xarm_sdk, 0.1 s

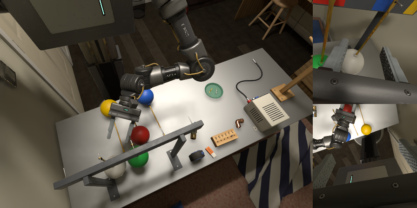R 384 -51 773, 0 0 -100, 0 -100 0, 110. L 476 13 289, 78 -50 -37, -44 -87 23, 56. Camera 677 86 915, -42 15 -90, 29 96 2
right.set_servo_cartesian([383.6, -51.3, 773.1, 180.0, 0.0, 0.0])
right.set_gripper_position(850)
left.set_servo_cartesian([475.5, 12.5, 288.5, 148.0, -63.9, 2.6])
left.set_gripper_position(431)

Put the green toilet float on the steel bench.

right.set_servo_cartesian([383.5, -51.7, 773.1, 180.0, 0.0, 0.0])
left.set_servo_cartesian([477.6, 37.0, 252.1, 162.3, -68.7, 0.4])
